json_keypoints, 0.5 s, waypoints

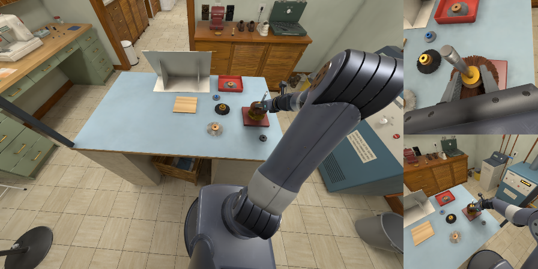R 598 -137 956, 65 28 -71, 38 -92 -2, 38. Base. Head 4 56. Camera 12 158 1492, 56 4 -83, 7 -100 0
{"arm": {"points": [519.8, -170.3, 1040.8, 586.8, -110.0, 956.6, 608.7, -163.2, 955.5]}, "base": [0.0, 0.0, 0.000], "head": [0.068, 0.978]}

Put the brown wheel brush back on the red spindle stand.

{"arm": {"points": [519.2, -169.5, 1027.6, 588.2, -114.1, 943.0, 606.1, -158.4, 942.2]}, "base": [0.1, 0.0, 0.000], "head": [0.067, 0.976]}
